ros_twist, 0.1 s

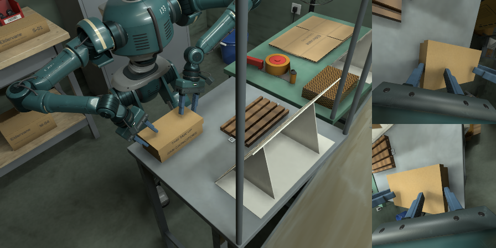R 390 -249 86, 16 45 -88, 14 -89 -43, 50. L 379 -63 86, 21 -43 -88, -4 -90 43, 51. Base. Camera 1148 -584 890, -61 40 -69, 63 77 -11

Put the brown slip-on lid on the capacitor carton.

right_twist: {linear: {x: -0.001, y: -0.017, z: -0.016}, angular: {x: 0.00, y: 0.00, z: 0.00}}
right_gripper: {position: 0.049}
left_twist: {linear: {x: 0.000, y: 0.019, z: -0.016}, angular: {x: 0.00, y: 0.00, z: 0.00}}
left_gripper: {position: 0.050}
cmd_vel: {linear: {x: 0.000, y: 0.000}, angular: {z: 0.00}}
